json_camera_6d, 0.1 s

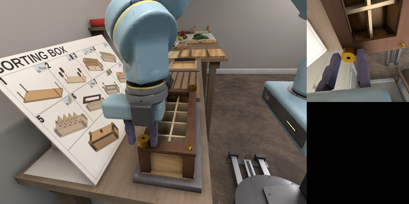R -5 71 323, 7 89 45, 98 3 -21, 33. Base. Camera 297, -7 -89 -46
{"arm": {"position": [-0.005, 0.071, 0.323], "rotation": [0.200, -0.457, 0.867, 0.978, 0.034, -0.208], "gripper": 0.033}, "base": [0.000, 0.000, 0.000]}

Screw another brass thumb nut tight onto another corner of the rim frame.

{"arm": {"position": [-0.006, 0.068, 0.330], "rotation": [-0.265, -0.421, 0.867, 0.962, -0.178, 0.208], "gripper": 0.033}, "base": [0.000, 0.000, 0.000]}
